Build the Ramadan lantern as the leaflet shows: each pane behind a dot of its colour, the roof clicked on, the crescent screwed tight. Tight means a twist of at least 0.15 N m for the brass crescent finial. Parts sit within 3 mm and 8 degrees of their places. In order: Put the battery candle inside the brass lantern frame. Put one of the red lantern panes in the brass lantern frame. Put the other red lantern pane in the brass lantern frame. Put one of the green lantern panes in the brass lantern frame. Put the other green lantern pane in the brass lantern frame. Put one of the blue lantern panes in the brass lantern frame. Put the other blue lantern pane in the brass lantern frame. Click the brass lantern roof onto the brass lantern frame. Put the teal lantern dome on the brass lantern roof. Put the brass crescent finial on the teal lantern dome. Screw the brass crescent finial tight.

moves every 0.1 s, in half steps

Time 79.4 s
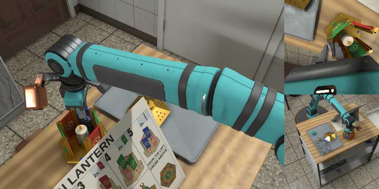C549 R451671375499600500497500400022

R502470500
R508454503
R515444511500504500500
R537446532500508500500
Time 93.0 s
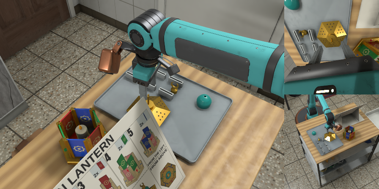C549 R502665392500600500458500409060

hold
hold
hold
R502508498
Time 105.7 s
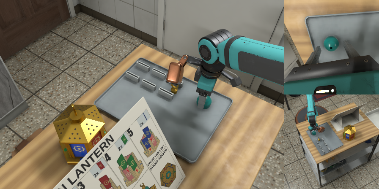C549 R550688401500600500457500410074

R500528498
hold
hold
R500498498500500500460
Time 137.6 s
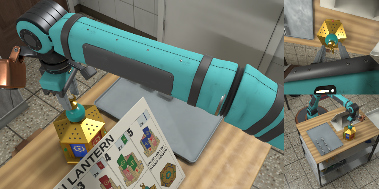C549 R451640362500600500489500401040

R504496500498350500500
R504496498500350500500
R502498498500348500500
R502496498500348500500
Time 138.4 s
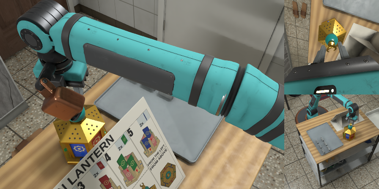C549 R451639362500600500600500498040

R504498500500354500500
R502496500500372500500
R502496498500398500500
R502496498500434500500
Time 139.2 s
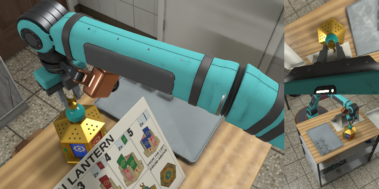C549 R451639362500600500572500569018

hold
R504498498
R504498498500506500500
R504498498500532500500
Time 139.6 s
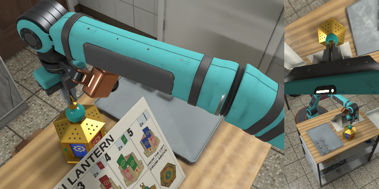C549 R451639362500600500573500568006

R504500498500564500500
R504500498500600500500
R504502500500626500500
R504504500500642500500
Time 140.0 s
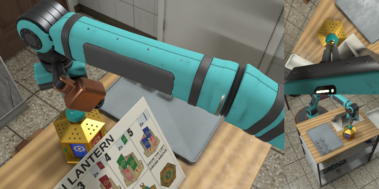C549 R451639362500600500598500521006

R504504500500648500500
R504504498500650500500
R504504498500652500500
R504504498500652500500
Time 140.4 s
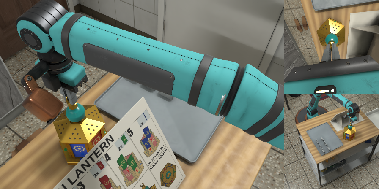C549 R451639362500600500582500443006

R504504498500652500500
R504504500500652500500
R504504500500652500500
R504504500500652500500
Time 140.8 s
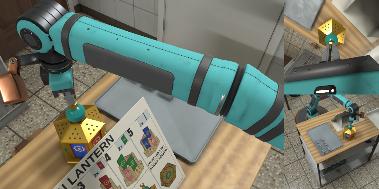C549 R451639362500600500513500401006

R504504500500652500500
R504504500500652500500
R504504500500652500500
R504504500500652500500
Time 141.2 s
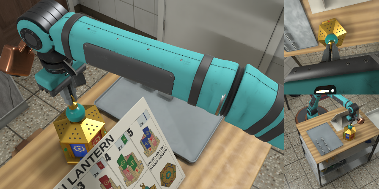C549 R451639362500600500435500424006

R504504500500652500500
R504504500500652500500
R504504500500652498500
R504504500500652498500
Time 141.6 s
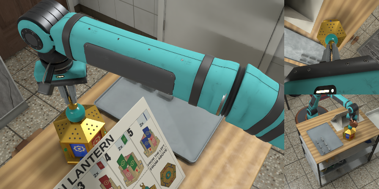C549 R451639362499600500400499496006

R504504500500652498500
R504504500500652498500
R504504500500652498500
R504504500500652498500
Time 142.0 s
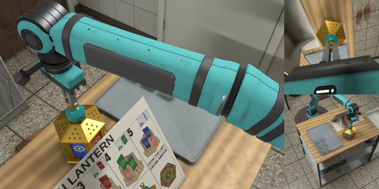C549 R451640362499600500430499571006

R504504500498650498500
R504504500498638500500
R504504500498618500500
R504504500500580500500
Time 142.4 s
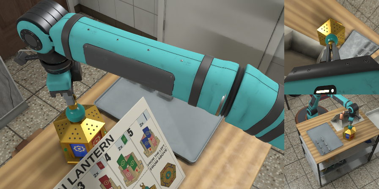C549 R451640362500600500495500600006

hold
hold
hold
hold
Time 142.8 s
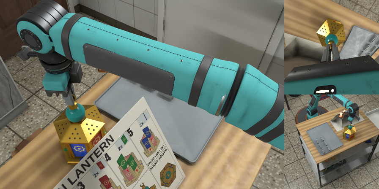C549 R451640362500600500507500600006

R504504500500502500500
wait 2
R504502500500496500534
R504498500500486500500
R504498500500460500500
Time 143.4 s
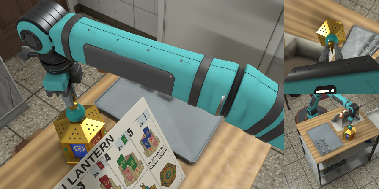C549 R451640362500600500506500600028

R504494498500428500500
R504494498500396500500
R502496498500374500500
R502496498500360500500
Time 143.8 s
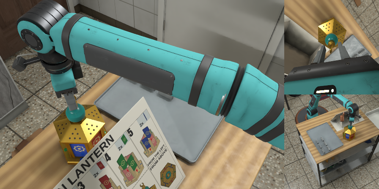C549 R451640362500600500459500591040

R502496498500354500500
R504496498500352500500
R504496500500352500500
R504496500500352502500
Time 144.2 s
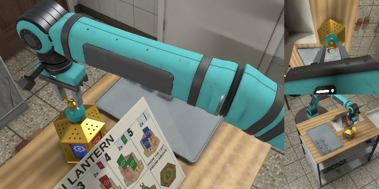C549 R451640362501600500406501533040

R502496500500352502500
R502498500500354502500
R502498498500356502500
R504498498500374500500
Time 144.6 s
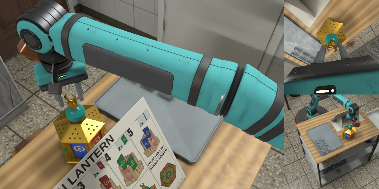C549 R451640362500600500411500454040

R504496498500400500500
R504496500500436500500
hold
hold
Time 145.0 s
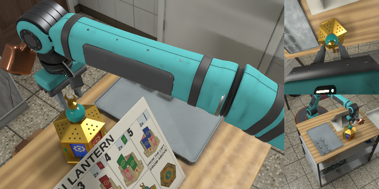C549 R451640362500600500440500420040

R502496500500496502460
hold
hold
hold
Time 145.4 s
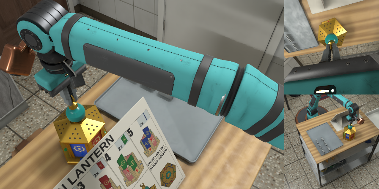C549 R451640362500600500441500419007

hold
hold
R504498498500506500500
R504498498500532500500
R504500498500560500500
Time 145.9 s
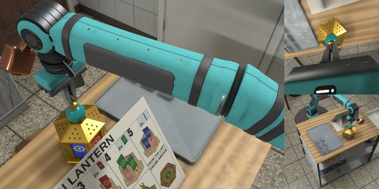C549 R451640362500600500438500422006

R504502500500580500500
R504502500500586500500
R504504500500586500500
R504504500500586500500
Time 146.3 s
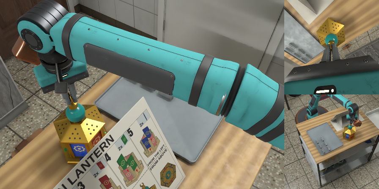C549 R451640362499600500410500456006

R504504500500592500500
R504504500500596498500
R504504500500592498500
R504504498500582498500
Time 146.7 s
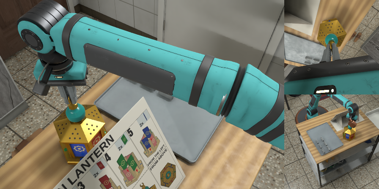C549 R451640362499600500400499505006

R504504498500572498500
R504504500500562500500
R504504500500554500500
R504504500500546500500
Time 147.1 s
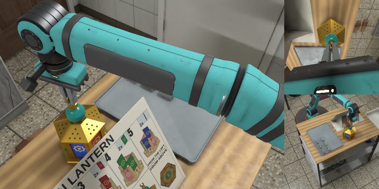C549 R451640362499600500408499539006

R504504500500534500500
hold
hold
hold
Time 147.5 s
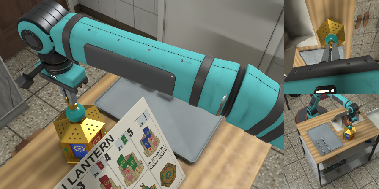C549 R451640362499600501414499551006

hold
hold
R504500500498502498534
R504498500
hold
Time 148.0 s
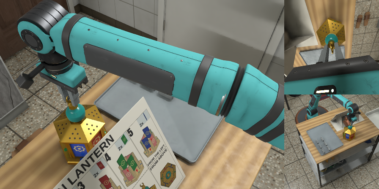C549 R451640362500600500415500552030

hold
hold
R502496498
hold
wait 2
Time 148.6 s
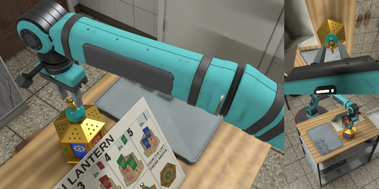C549 R451640362500600500415500552040

hold
R504484498
R504468498
R504448498
R510434497
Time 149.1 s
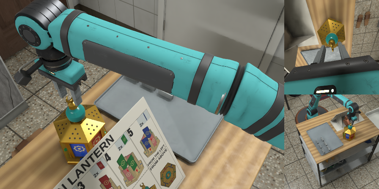C549 R451636362500600500415501552040

R529430487
R552434477
R563448472
R561464474
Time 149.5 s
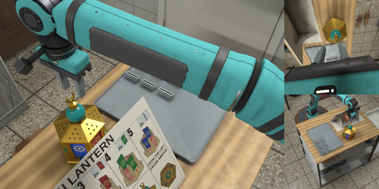C549 R457626359500600500415500552040

R542482480
R527494488
hold
hold
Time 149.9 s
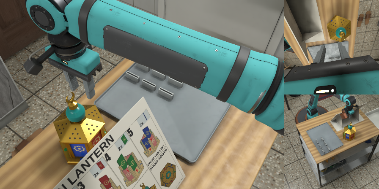C549 R462625357500600500415500552040

R504500498
hold
hold
hold
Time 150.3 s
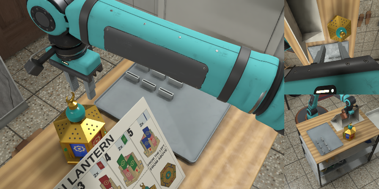C549 R462625357500600500415500552040

hold
hold
hold
hold
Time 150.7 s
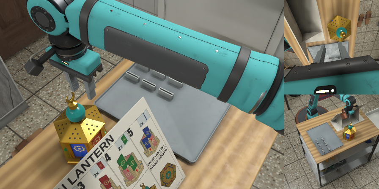C549 R462625357500600500415500552040

hold
hold
hold
hold
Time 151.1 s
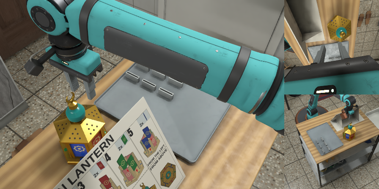C549 R462625357500600500415500552040

done
